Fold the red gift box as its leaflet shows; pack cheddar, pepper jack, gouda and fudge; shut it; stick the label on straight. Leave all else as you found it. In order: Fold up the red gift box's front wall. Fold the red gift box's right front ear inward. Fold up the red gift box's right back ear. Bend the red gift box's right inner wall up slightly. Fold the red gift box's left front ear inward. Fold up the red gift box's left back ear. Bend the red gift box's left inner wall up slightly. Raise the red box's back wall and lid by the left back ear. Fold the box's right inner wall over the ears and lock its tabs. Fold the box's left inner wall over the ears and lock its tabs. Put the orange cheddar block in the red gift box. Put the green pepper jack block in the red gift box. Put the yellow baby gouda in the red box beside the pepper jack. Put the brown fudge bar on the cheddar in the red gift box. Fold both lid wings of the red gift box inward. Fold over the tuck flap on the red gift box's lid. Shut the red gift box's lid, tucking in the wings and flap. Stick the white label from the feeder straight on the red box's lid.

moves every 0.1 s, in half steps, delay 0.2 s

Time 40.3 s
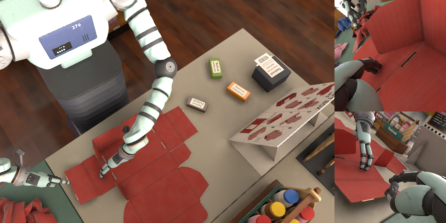C563 R404764309530595509590475465000t528566579i528595601m505533554e311715353 L457779328499600498581502559081t512531589i518390590m503388591e505721407

R544444506493468507500
R544450506494468509500 Lt501496504m500509505
R542464506494468509500
R542482506493468507500
R542498506493468507500
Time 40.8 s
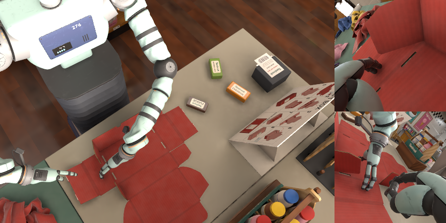C563 R414750310519598508598482495000t528566579i524592602m505533554e318708341 L457779328499600498581502559081t512531589i518390590m503389590e505721407

R544504508493468507500 Lm500510506
R542504508493468507500
R542504506493468507500
R542506506491468508500
R542506506491468508500
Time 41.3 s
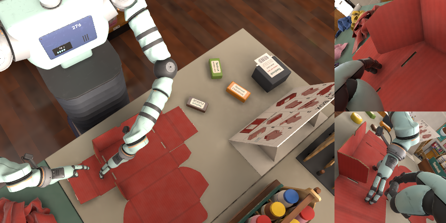C563 R425751312509599506596489526000t528566579i524592602m505533554e332710331 L457779328499600498581502559081t513531589i518390590m504389590e505721407

R540504507493470507500 Lt501496504
R532504506493476507500
R523502504495484505500
R513500504498492502500 Lm500511506
hold
